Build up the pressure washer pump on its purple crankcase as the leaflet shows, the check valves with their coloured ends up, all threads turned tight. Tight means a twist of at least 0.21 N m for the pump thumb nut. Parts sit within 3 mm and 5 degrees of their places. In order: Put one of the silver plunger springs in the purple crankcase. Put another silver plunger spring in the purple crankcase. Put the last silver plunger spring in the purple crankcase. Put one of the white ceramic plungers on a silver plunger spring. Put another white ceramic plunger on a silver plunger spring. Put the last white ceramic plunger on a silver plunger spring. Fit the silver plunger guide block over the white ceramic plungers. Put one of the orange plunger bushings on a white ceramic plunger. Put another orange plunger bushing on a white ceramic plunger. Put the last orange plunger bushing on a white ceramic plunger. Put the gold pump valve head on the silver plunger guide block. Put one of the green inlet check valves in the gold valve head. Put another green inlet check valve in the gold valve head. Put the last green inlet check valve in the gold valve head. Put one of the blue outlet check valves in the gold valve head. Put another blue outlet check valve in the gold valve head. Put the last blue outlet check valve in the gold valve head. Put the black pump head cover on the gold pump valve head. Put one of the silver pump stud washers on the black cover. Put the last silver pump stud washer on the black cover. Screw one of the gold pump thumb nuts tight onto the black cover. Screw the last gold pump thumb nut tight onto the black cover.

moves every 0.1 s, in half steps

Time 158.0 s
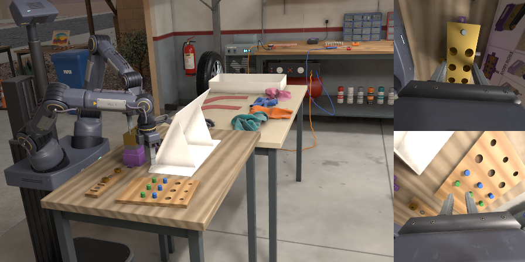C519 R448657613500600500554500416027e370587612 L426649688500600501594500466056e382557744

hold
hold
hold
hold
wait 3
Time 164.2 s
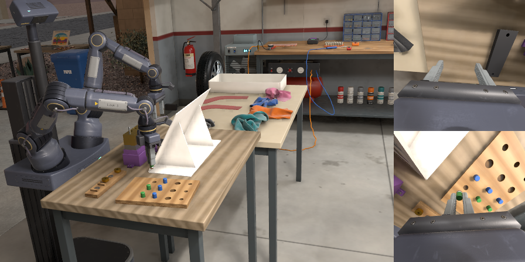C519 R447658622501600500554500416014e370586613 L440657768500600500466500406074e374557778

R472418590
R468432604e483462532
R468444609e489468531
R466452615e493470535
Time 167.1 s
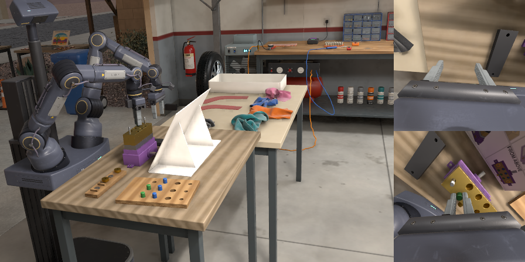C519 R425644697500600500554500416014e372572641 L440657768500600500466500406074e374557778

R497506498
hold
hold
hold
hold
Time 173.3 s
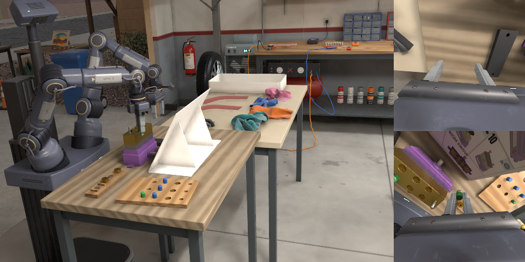C519 R433638662500600500554500416014e364572625 L440657768500600500466500406074e374558778

R458468605e501480538
R456476604e502484536
R457492595
R462506580
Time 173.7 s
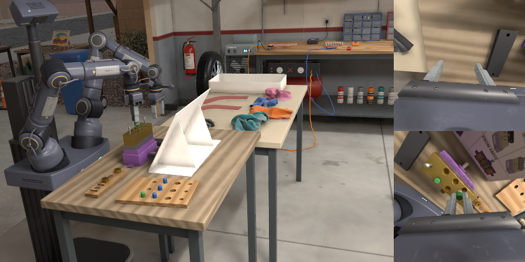C519 R425635683500600500554500416014e364569633 L440657768500600500466500406074e374558778

R474518552
R485524526
R493518508
hold
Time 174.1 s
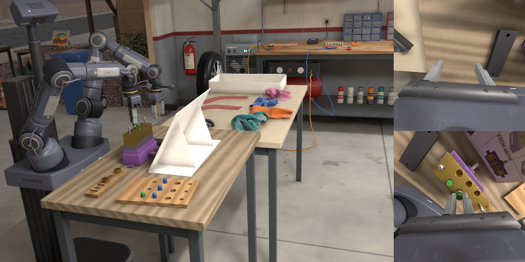C519 R422639689500600500554500416014e365569636 L440657768500600500466500406074e374558778

R497498498
hold
hold
R498504499
R497508498
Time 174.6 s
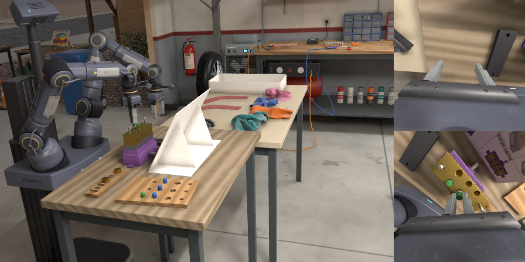C519 R422639689500600500554500416014e365569636 L440657768500600500466500406074e374558778

R497510498
R497510498
R497510498
R498510499
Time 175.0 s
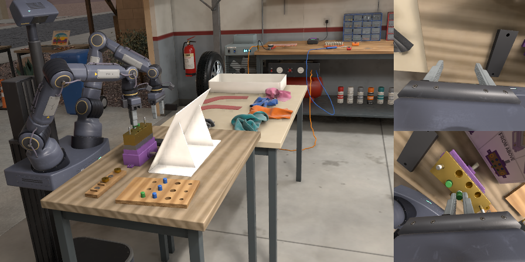C519 R422642689500600500554500416014e366569636 L440657768500600500466500406074e374558778

R498510499
R497510498
R497510498
R498508499500500500513
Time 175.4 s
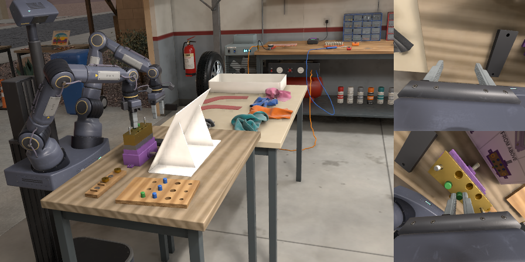C519 R422644689500600500554500416014e366569636 L440657768500600500466500406074e374558778

R498506499
hold
hold
hold
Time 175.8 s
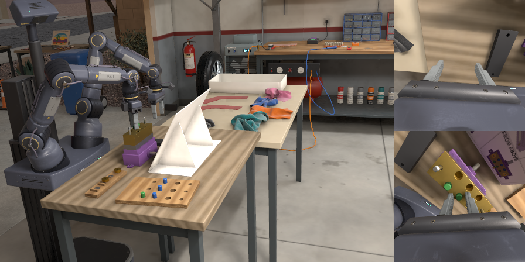C519 R422645689500600500554500416027e367570636 L440657768500600500466500406074e374558778

hold
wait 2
R498480496
R501462491
R510458471
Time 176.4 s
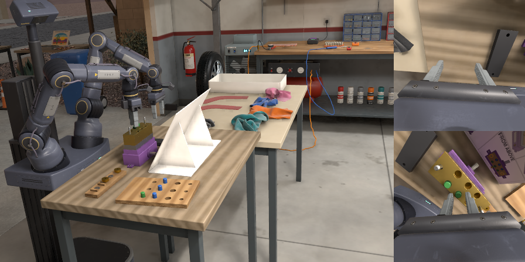C519 R422641688500600500554500416027e365569636 L440657768500600500466500406074e374558778

R522468448
R531482421
R533496401
R531508386
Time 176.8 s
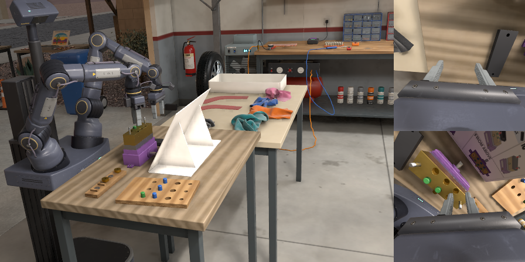C519 R429637673500600500554500416027e363570630 L440657768500600500466500406074e374558778

R528514384e492516455
R521520387e492518455
R518524385
R513528384
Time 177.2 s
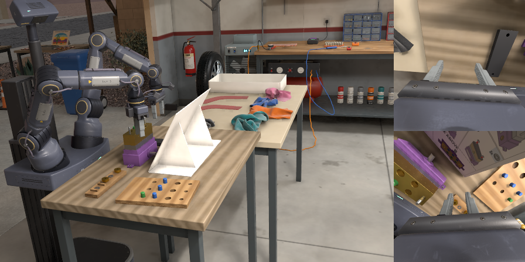C519 R435641647500600500554501416027e361573621 L440657768500600500466500406074e374557778

R510530385
R508532386
R507534387
R507538387
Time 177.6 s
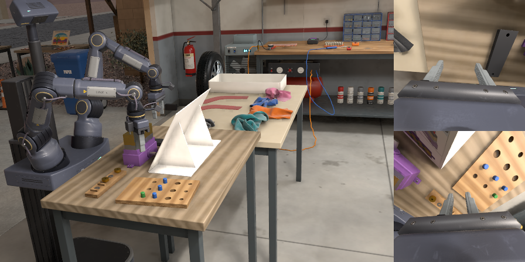C519 R437649623500600500554501416027e360578613 L440657768500600500466500406074e374557778

R507540390
R507542390e508542463
R507546390
R508548405
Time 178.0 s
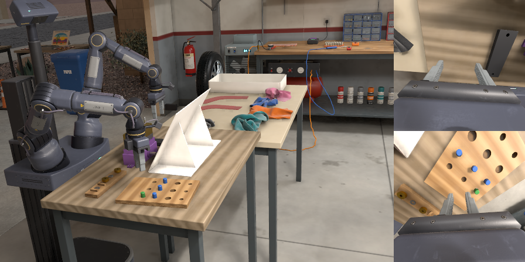C519 R439658599500600501554501416027e362587606 L440657768500600500466500406074e374558778

R508546423
R507540449
R504530470
R499516486
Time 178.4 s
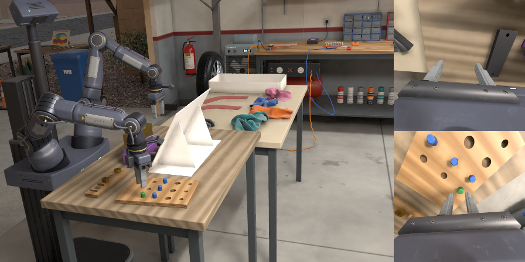C519 R441667586500600500554501416027e366594602 L440657768500600500466500406074e374557778

R498504496
hold
hold
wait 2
R499498502
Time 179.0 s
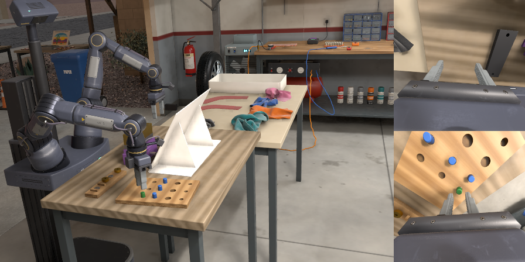C519 R441668586500600500554500416027e366594602 L440657768500600500466500406074e374557778

hold
hold
R497500501
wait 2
R497512501
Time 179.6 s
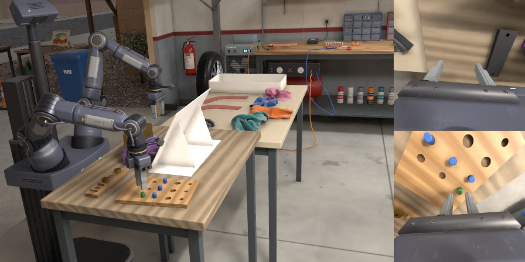C519 R441668586500600500554500416027e366594602 L440657768500600500466500406074e374557778

R497524501
R497530501
R498524499
R498518499
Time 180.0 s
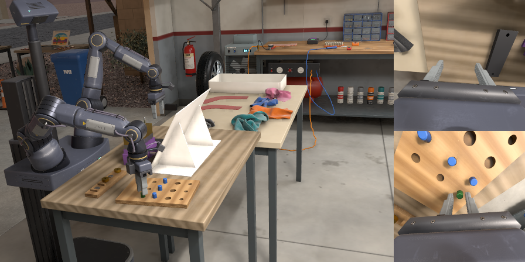C519 R441674586500600500554500416027e367596601 L440657768500600500466500406074e374558778

R498510499
R497506501
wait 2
R498498499500500500473
hold
